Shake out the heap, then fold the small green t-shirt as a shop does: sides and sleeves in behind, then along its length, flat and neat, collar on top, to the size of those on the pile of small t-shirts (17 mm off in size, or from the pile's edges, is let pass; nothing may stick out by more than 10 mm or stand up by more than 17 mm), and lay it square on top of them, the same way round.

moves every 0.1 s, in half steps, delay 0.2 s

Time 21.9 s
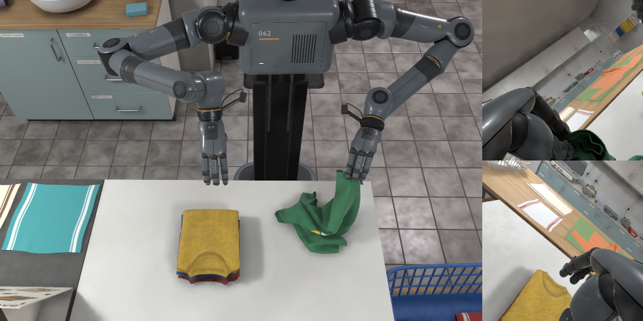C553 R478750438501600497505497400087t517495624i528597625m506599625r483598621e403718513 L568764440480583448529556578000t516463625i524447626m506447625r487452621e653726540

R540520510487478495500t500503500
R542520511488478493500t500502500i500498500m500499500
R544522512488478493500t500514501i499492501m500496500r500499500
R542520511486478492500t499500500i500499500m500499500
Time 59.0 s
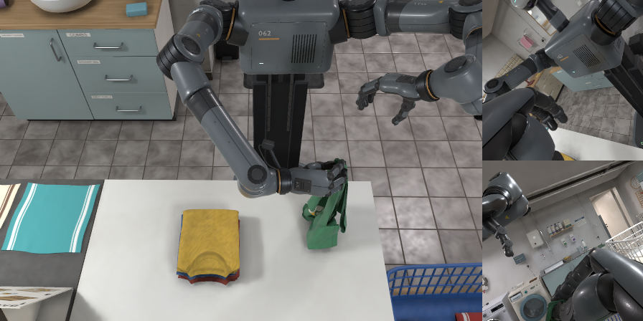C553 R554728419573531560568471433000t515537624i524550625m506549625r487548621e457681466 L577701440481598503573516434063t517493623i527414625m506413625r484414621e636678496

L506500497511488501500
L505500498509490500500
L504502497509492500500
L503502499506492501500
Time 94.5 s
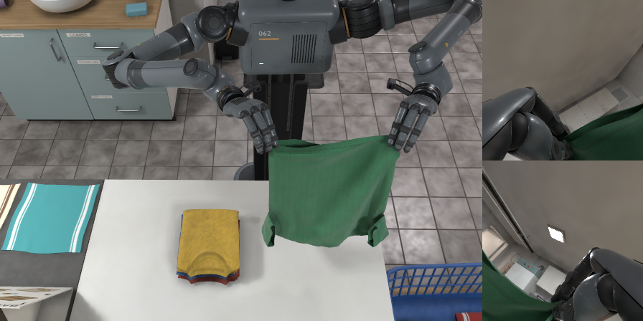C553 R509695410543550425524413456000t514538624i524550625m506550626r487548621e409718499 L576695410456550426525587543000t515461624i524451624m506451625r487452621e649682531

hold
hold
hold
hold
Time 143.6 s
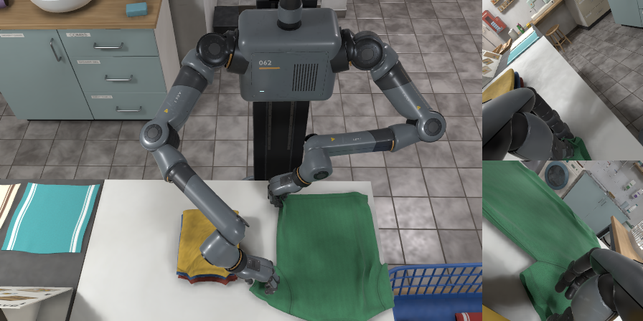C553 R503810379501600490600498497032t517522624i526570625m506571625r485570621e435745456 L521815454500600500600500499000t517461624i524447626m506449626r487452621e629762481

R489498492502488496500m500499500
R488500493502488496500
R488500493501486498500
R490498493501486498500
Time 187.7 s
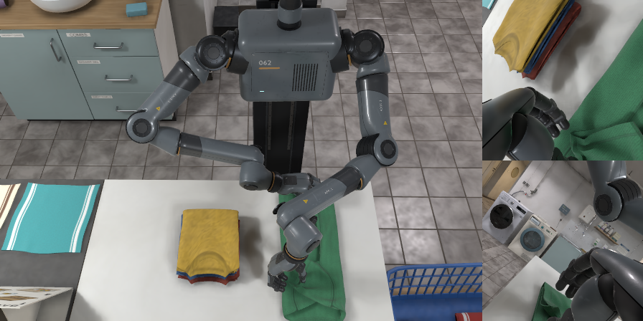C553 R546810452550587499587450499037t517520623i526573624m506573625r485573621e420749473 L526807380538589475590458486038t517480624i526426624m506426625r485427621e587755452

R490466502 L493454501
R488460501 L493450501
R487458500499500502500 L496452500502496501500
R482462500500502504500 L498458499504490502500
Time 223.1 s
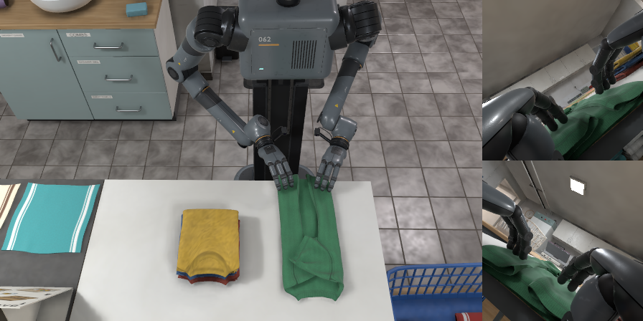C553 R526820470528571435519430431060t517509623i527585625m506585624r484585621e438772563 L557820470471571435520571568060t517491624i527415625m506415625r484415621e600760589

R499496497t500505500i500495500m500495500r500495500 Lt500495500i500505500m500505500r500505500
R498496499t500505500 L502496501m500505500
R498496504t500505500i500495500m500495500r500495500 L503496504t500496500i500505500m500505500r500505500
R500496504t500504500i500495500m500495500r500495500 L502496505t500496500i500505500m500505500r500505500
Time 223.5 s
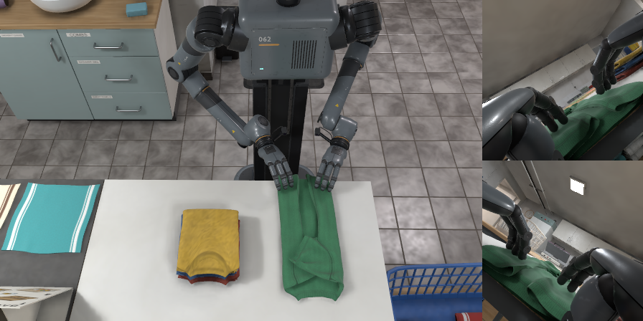C553 R526820470528571435519430431056t517511623i527582625m506583624r484584621e438772563 L557819469471571436520571568056t517490624i527417625m506417625r484417621e600760589

R500496504t500504500i500495500m500495500r500495500 L502496505t500496500i500505500m500505500r500505500
R497496505t500504500i500495500m500495500r500495500 L502496505t500496500i500505500m500505500r500505500
R497496505t500504500i500495500m500495500r501494500 L501496503t500496500i500505500m500505500r500506500
R498496504t500504500i500495500m500495500r501494500 L501494503t500496500i500505500m500505500r501506500
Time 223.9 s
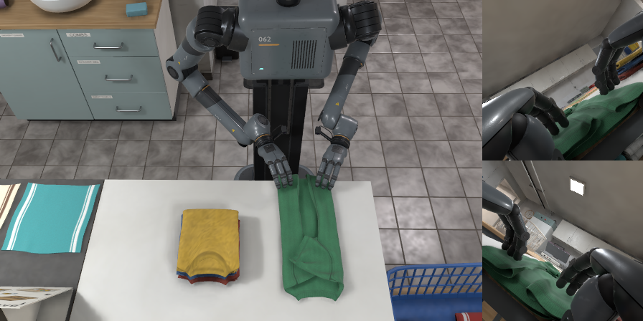C553 R526819470528571435519430432044t517516623i526576625m506577624r485577621e438771563 L557819470471571436520570568045t517485624i526423625m506423625r485423621e600759590

R500496504t500504500i500495500m500495500r501494500 L502496505t500496500i500505500m500505500r501506500
R499496506t500504500i500495500m500495500r501494500 L502496505t500496500i500505500m500505500r501506500
R499496506t500504500i500495500m500495500r501494500 L502496505t500495500i500505500m500505500r501506500
R498496504t500504500i500495500m500495500r501494499 L502496505t500495500i500505500m500505500r501506500
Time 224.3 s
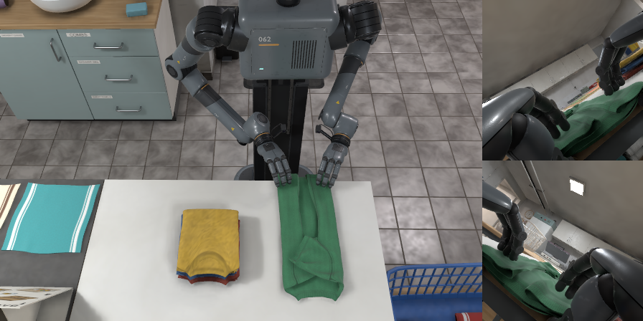C553 R525818471528571435519430431034t517520623i526571625m506571624r485570621e437771564 L557818471471571436520570568035t517480624i526429625m506429625r485430621e601758591

R498496504t500504500i500495500m500495500r501494499 L500496504t500495500i500505500m500505500r501506500
R498496504t500504500i500495500m500495500r501494500 L501496503t500495500i500505500m500505500r501506500
R500496504t500504500i500495500m500495500 L503496504t500495500i500505500m500505500r501506499
R500496504t500504500i500495500m500495500r500495500 L502496505t500495500i500505500m500505500r501506499
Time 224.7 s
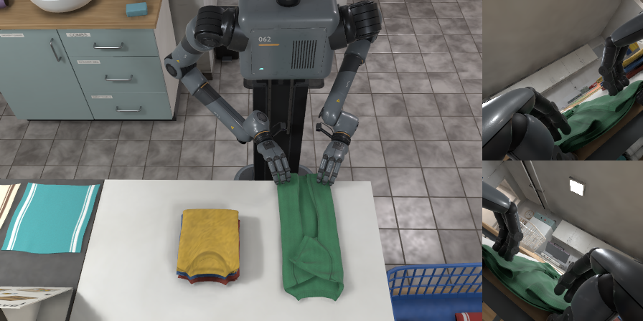C553 R525817473528571435519430431024t517525623i525565625m506565624r486563621e436770565 L558817472471571436520570568023t517475624i525435625m506435625r486437621e601757592

R499496506t500505500i500495500m500495500r501494500 L502496505t500495500i500505500m500505500r501506500
R497496505t500505500i500495500m500495500 L502496505t500495500i499505500m500505500
R498496504t500505500i499495500m500495500r500495500 L500496504t500494500i499506500m500506500r500505500
R499496502t500505500i499494500m500495500r501494500 Lt500494500i499506500m500506500r501506500
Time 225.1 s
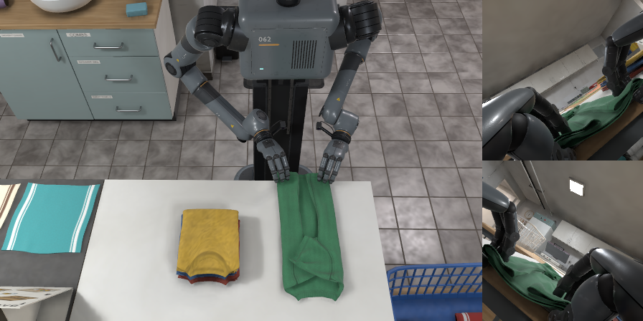C553 R525816474528571435519430431013t517529624i525559625m506559625r487557621e436769566 L558816473471571436520571568012t517469624i525441625m506441625r487444621e601756593

Rt500505500i499494500m500495500r501494500 Lt500494500i499506500m500506500
Rt500505500i499494499m500495500 Lt500493499i499507498m500507499r500504500
Rt500506500i499494499m500494500 Lt500493499
Lt502481494i499511496m500507496
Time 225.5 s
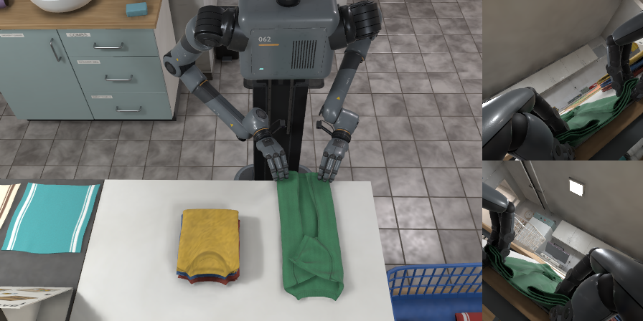C553 R525815474528571435519430431003t517534624i524553625m506553625r487550621e436769566 L558815474471571436520571568003t517465625i524446626m506447626r487451621e601756593

Rt501518494i499489496m500494497 L502500501t504467486i498519492m500511494
Rt504533486i498481492m500489494 Lt506458478i498526488m500514492
Rt506544477i498475487m500486491
Rt506543478
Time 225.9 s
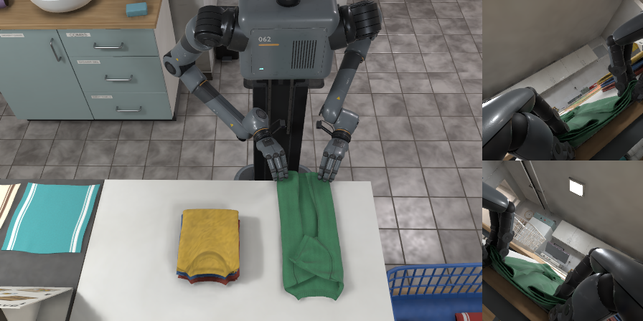C553 R525815474528571435519430431001t517534625i524551625m506551626r487548621e436769566 L558815474471571435520571568000t517464625i524447625m506448626r487453621e601755593

Lt506458478m500515492
hold
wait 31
R499490497 L500492496503500499500
R501480494503500499500 L499482493504500500500
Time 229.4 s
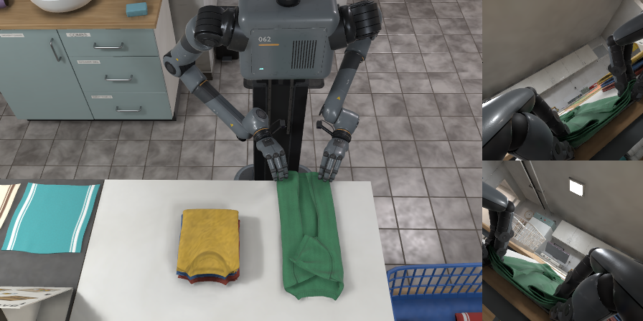C553 R525815474528571435519430432000t517535625i524551625m506552626r487548621e436769566 L558815474471571435520571568000t516464625i524449625m506447626r487453621e601755593

R500476491506500501500 L500474491504500500500
R499474488508500502500 L498472490505500498500
R500470487506502501500e526496532 L499470488508500498500
R500468484506502501500 L499468486508500498500
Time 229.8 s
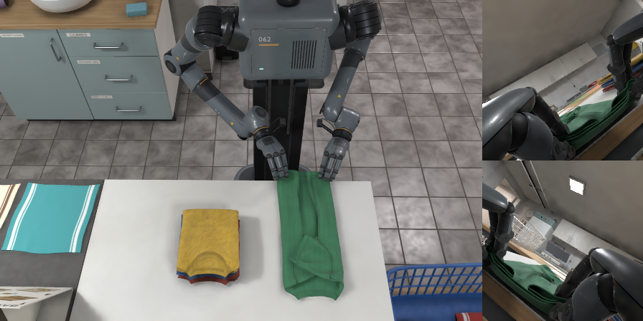C553 R525812473528572437519431430000t517535625i524551625m506552626r487548621e436768568 L558812473471572437520569570000t516464625i524449625m506447626r487453621e601755594

R500466482511500501500 L499464481510500498500
R501464480512500502500 L500462479510500498500
R501462478510502503500 L499460477510500498500
R498460474510502503500e587498537 L500462475510500498500
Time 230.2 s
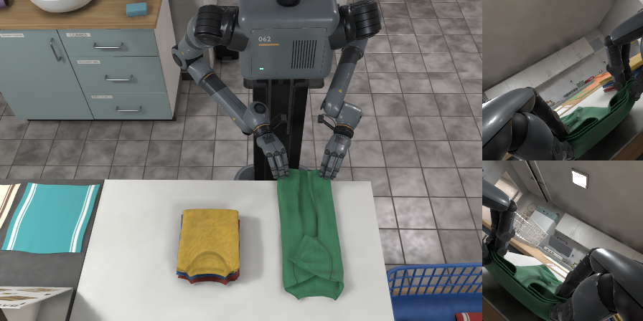C553 R525805470527576441519436426000t517535625i524551625m506552626r487548621e444768576 L558805470472577442521564574000t516464625i524449625m506447626r487453621e598755595

R496458469511502501500e527516487 L500460470513500498500
R500460466514500503500e472534442 L498458465513500498500e490532472
R499462463516500504500e461540420 L497456460515500497500e540536451
R498464461516500504500e474540416 L498458456515498497500e605534422
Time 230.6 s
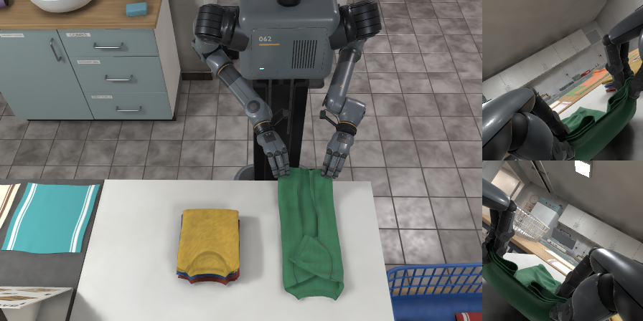C553 R525796464526581447519442421000t517535625i524551625m506552626r487548621e458768582 L558797465473582449522557579000t516464625i524449625m506447626r487453621e593759593

R504464459516500504500 L503462456514498496500e648518393
R506466460516500504500 L506466458513498498500e667488365
R503466456514500503500 L504466454514498499500e674448334
R499468452514500503500 L500468450514498499500e660406311
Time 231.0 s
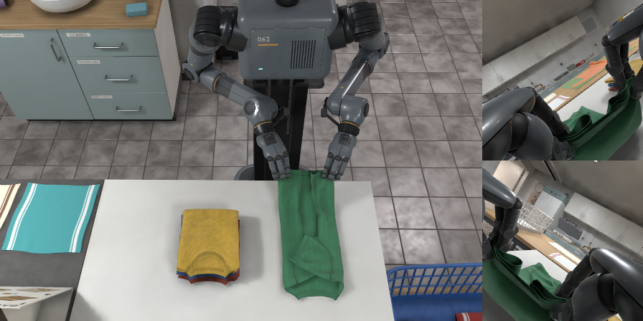C553 R524788456524587457520452415000t517535625i524551625m506552626r487548621e452777565 L557788456475587458523547585000t516464625i524449625m506447626r487453621e613765577

R496472448514502503500 L501470446514498499500e610398332
R499474447515502501500 L505472444515498497500e554428377
R500476450515500501500e517510409 L503476447515498497500e518462410
R500480450514500503500e510502408 L500478448515500497500
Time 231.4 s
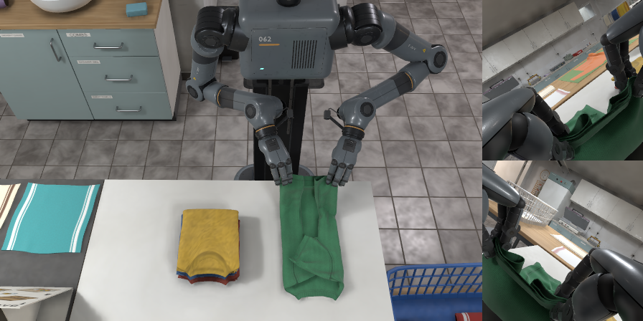C553 R525782446522591466520462410000t517535625i524551625m506552626r487548621e456783547 L558782446477592467523538590000t516464625i524449625m506448626r487453621e645749540

R499484447514500503500e508496409 L499482447515500497500
R498488444514502503500e499488409 L500486445514500499500
R499492443514502503500e500486414 L500492445514500499500
R500496445514500503500e512484427 L500494445514500496500
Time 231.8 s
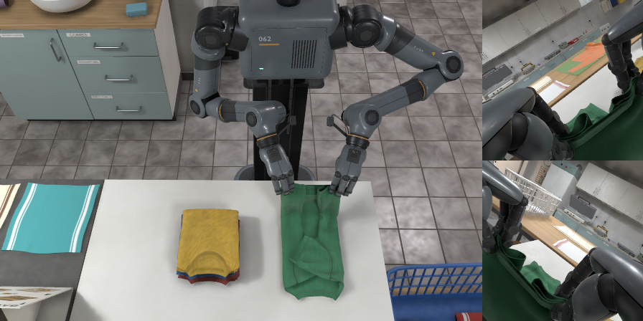C553 R525777435521595477521473406000t517535625i524551625m506551626r487548621e459784528 L558777434479595478523527594000t516464624i524449625m506448626r487453621e647743521

R499500447514500503500e509480432 L500496445514498496500
R499502447514502503500e496474430 L500500445514498499500
R500506445515502501500e496472435 L499506447514500499500
R498510444515500501500 L500510448515500497500
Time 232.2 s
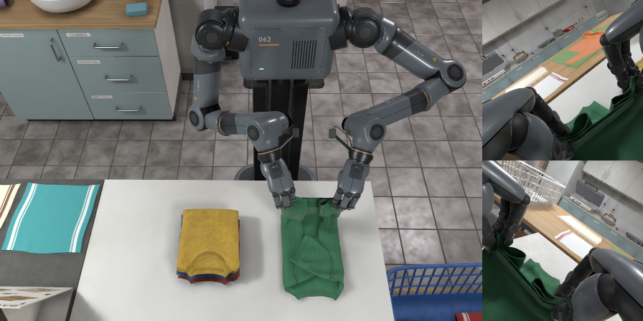C553 R525777423519598488521484403000t517535625i524551625m506551626r487548621e460780511 L558777422481598489523516596000t516464624i524449625m506447626r487453621e644741508

R499514447514500503500 L500512448515500497500
R500516450514500503500 L500514448514498499500
R500520453514502503500e507474456 L501520451513498498500
R499524454512502502500e495468454 L500522453513500498500
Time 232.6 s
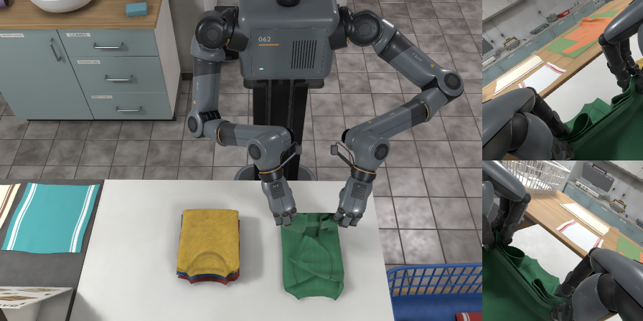C553 R525779411517599500520496402000t517535625i524551625m506551626r487548621e462775498 L558779411483599500523504597000t515464624i524449625m506447626r487453621e638740497

R498528453512500502500e496468457 L499526454515500497500
R497532455515500501500e509472462 L498530456515498497500
R498536458514502503500e518476466 L499532459513498498500
R500536462512502502500e520476470 L502534462513500498500
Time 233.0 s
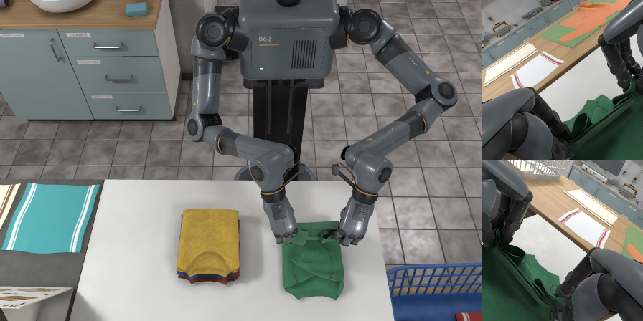C553 R525784401515598511520508402000t517535625i524551625m506551626r487548621e463768488 L558784401485598512522492597000t515463624i524449625m506447626r487453621e631740488

R502536467512500502500e513472471 L502534467513500498500
R500536470511500501500e504468468 L500534470511498497500
R497536471510500503500e504470471 L501534473511498497500
R495534475510500503500 L500530475510500498500
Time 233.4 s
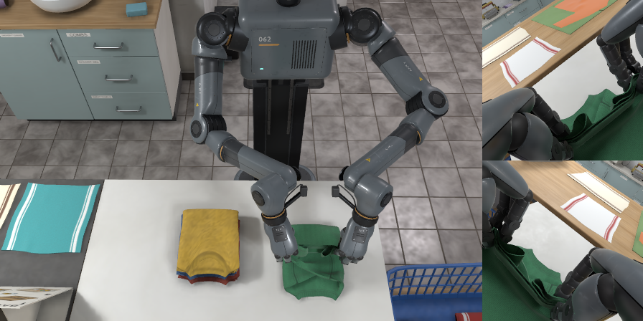C553 R525792393514597522519519404000t517535625i524551625m506551626r487548621e466762480 L558792393486597522522481596000t515463624i524449625m506447626r487453621e623741480

R499534481508500502500 L500530479508500498500
R501532485508502502500e509476480 L502530483508500498500
R499530486506502501500e504474480 L503526486507500499500
R496526486506500501500 L499524488505500498500
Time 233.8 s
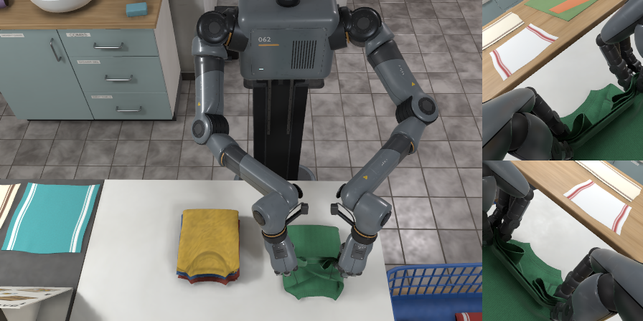C553 R525799388513595530519527406000t517535625i524551625m506551626r487548621e469756475 L558799388488595530521473594000t514463624i524449625m506447627r487453621e615741475

R498526490506500501500 L498522490505500498500
R498522492504500502500 L500520491
R499516497502500501500 L503514495503500499500
R499506497 L501506498
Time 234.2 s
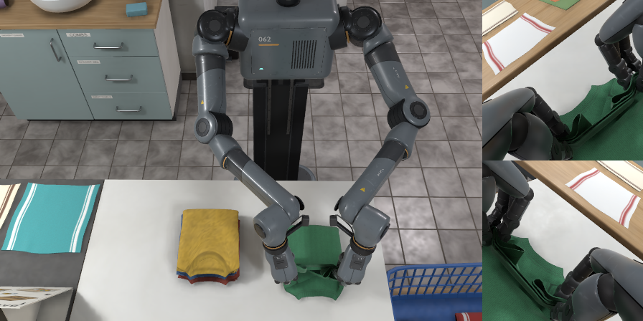C553 R525805385512593535518532407000t517535625i524551625m506551626r487548621e472751471 L558805385489593535520468592000t514463624i524449625m506447627r487453621e608741471

hold
hold
R499500502
hold
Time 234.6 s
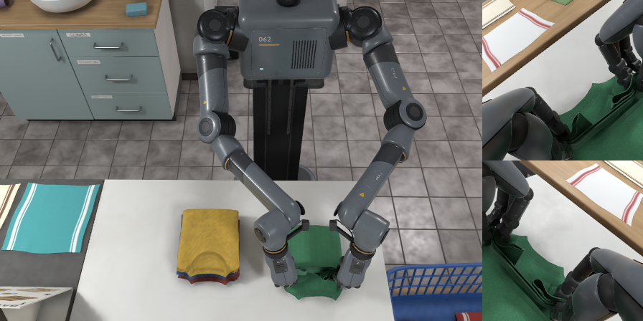C553 R525807384512593536518533407000t517535625i524551625m506551626r487548621e474750471 L558807384489593536520466592000t514463624i524449625m506447627r487453621e606741471

Rm500486492 L502500501
R498500499t504533484i499483491m500492494r500504500 L501500498t507468485i499517492m500510494r500495500
R499500497t501510495i500502499m500507499r499514501 L502500496t504491495i500498498m500494498r499489500
R500502496t500490499i502517501m500517500r498523500 L500500496t503512499i502483500m500484498r498480500
R500502496t500483500i502520500m500515499r498518500 L500500496t502519500i502479499m500482498r498479500
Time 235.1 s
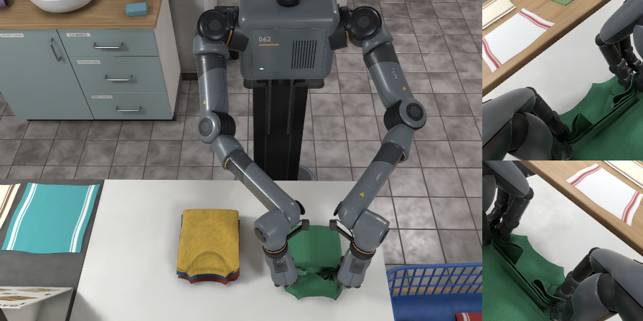C553 R525807384512593535518533407000t517535625i524551625m506552626r487548621e474750471 L558807384489593536520466592000t514463624i524449625m506447627r487452621e606741471

R500500496t500479500i502521498m500516499r499510499 L500498496t501522501i502479499m500484499
R502496496t500489500i501511499r499506499 L497498496t500512501i501490500m500492500r499492500
R500496496t500497500i500503500m500505500 L497496496t500503500i500498500m500498500
R500496496r500503500 L497496496t500499500
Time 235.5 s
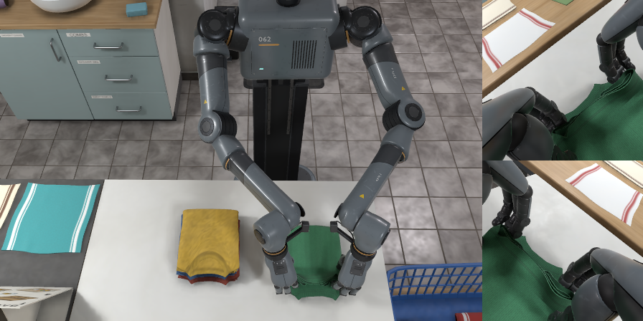C553 R525807383512593536518533407030t517523624i526570625m506568624r485569621e475749470 L558807383489593536520466592032t517477624i526429625m506429624r485430621e605741470

R500494496t500502500 L499496497
R500496496t500501500 L500496496
R500496496 L500496496
R502496496 L500496496
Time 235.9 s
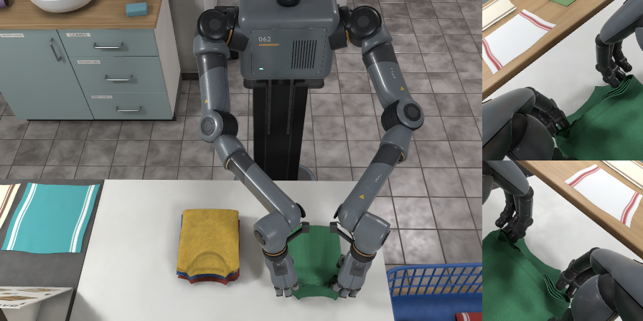C553 R525806382512593535518533407038t517520624i526573625m506573624r485573621e476748469 L558806382489593536520466592038t517480624i526426625m506426624r485427621e604741469

hold
hold
hold
hold
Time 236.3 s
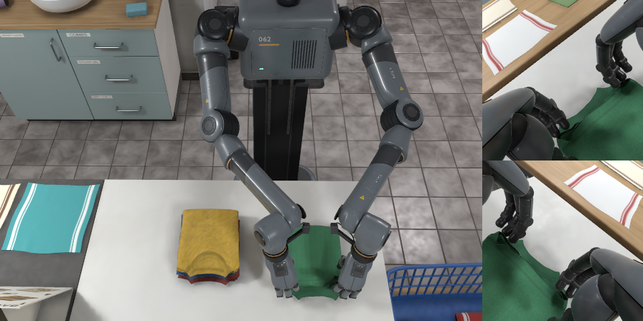C553 R525806382512593536518533407037t517520623i526573625m506573624r485573621e476747469 L558806381489593536520466592037t517480624i526426625m506426624r485427621e603740469

R498500499
hold
hold
hold
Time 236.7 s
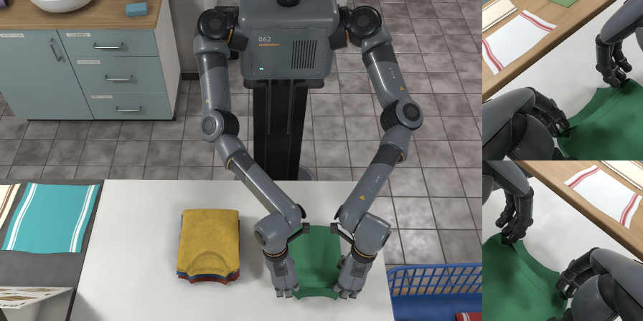C553 R525806381512593536518533407037t517520623i526573625m506573624r485573621e476747469 L558806381489593536520466592037t517480624i526426625m506426624r485427621e603740469

R499500502498500499500 L500500500497498501500
R501500503496500500500 L499500502496498500500
R501502503493502501500 L499502502493498501500
R499504502491502500500 L499504502491498500500
R500504500489502499500 L502504501490498502500
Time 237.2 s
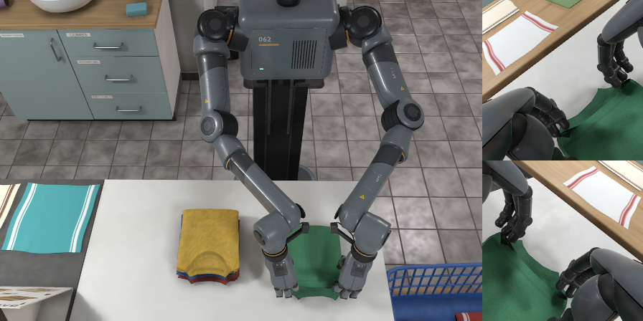C553 R525806381512593534518532407037t517520623i526573625m506573624r485573621e475748469 L558806381489593535520468593037t517480624i526426625m506426624r485427621e605741469

R500504500488502501500 L500502500488498501500
R500504500487502500500 L500504500487498500500
R500504500485502499500 L500504500484498500500
R500502500485502499500 L501504498484498500500
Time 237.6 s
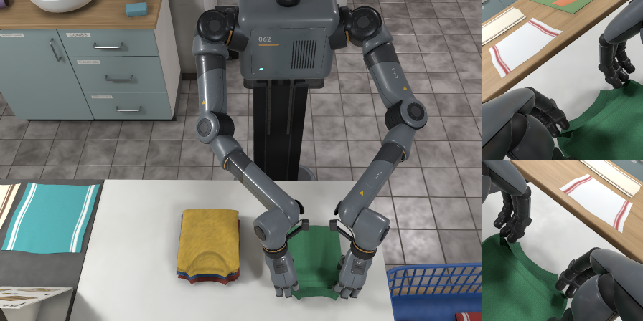C553 R525807381513596526516524404037t517520623i526573625m506573624r485573621e472752472 L558807381488596527518475595037t517480624i526426625m506427624r485427621e608743472

R500502500484502500500 L499504497484498500500
R501504498484502500500 L499504497483498502500
R502504496485502499500 L500502496483498502500e516508513
R499502497485502499500 L503502495484498500500
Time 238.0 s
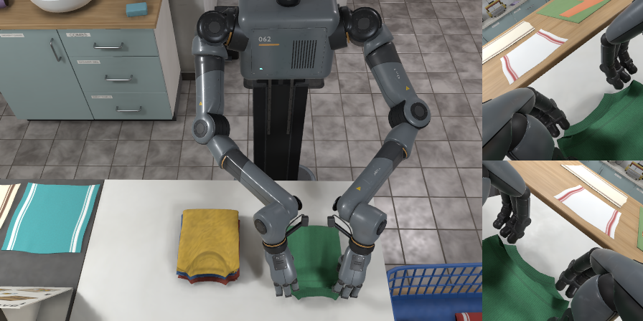C553 R525807381513598515515513402037t517520623i526573625m506573624r485573621e469757476 L558807380488598515517487598037t517480624i526426625m506427624r485427621e612746476

R500502496483502498500 L500502496484498500500
R499502493483504498500 L501502494486498501500
R500500491483502498500 L499500488485498503500
R499500486485502499500 L500502487485498503500
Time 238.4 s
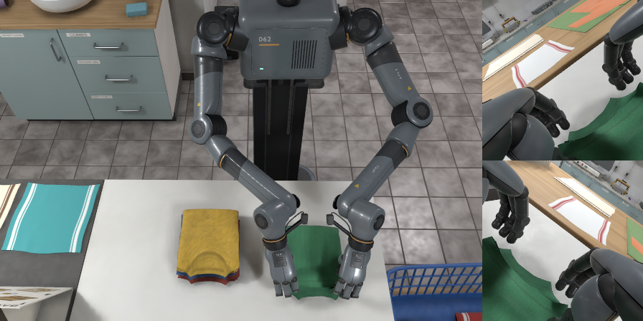C553 R525808379514599503513501401037t517520623i526573625m506573624r485573621e466760479 L558808379487599503515499599037t517480624i526426625m506427624r485427621e615748479

R498502483485502499500 L501502485483498502500
R499502481483502498500 L501500480483496502500
R499502481483502498500 L500502482485496503500
R500500484485502499500 L500500482485498503500
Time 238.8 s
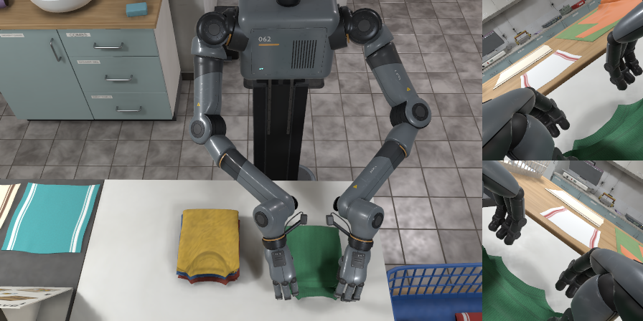C553 R525808376515598491511489401037t517520623i526573625m506573624r485573621e466762481 L558808375485598491514511598037t517480624i526426625m506427624r485427621e615751481

R500498487486502497500 L500498487486498501500
R501488489 L500490491
R499480493 L499478493497500501500
R498470495 L499470493
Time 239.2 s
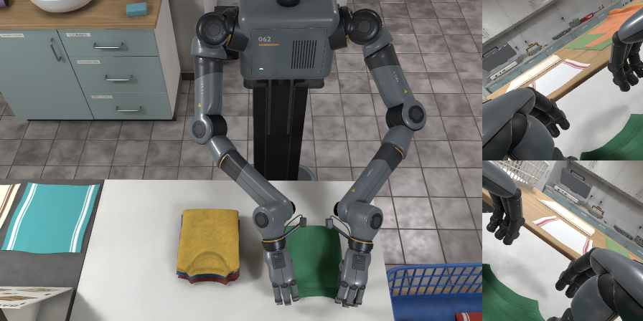C553 R525808372517596479509477403037t517520623i526573625m506573624r485573621e467764482 L558808371483596480511522597037t517480624i526426625m506427624r485427621e613754483

R498468495 L500468496
R500470496 L500470496
R501476498 L499478497
R500486500 L500488500
